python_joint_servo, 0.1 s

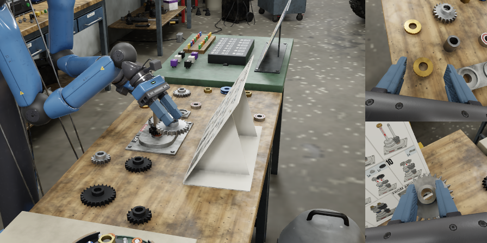R joints -11 9 120 -22 -86 -157, 591 -198 189, 69 -24 -68, -33 -95 0, 34. L joints -32 -22 126 -48 -106 -94, 326 251 65, 29 67 -68, 92 -40 0, 66. Torso joints 683. Base. Camera 941 -1332 734, -25 87 -43, 96 26 -2
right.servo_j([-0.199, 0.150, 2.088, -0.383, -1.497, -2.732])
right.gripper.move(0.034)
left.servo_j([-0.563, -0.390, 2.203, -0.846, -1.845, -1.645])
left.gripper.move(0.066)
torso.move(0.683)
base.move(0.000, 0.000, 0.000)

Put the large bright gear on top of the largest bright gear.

right.servo_j([-0.323, 0.154, 2.194, -0.407, -1.610, -2.749])
right.gripper.move(0.000)
left.servo_j([-0.563, -0.392, 2.204, -0.846, -1.844, -1.643])
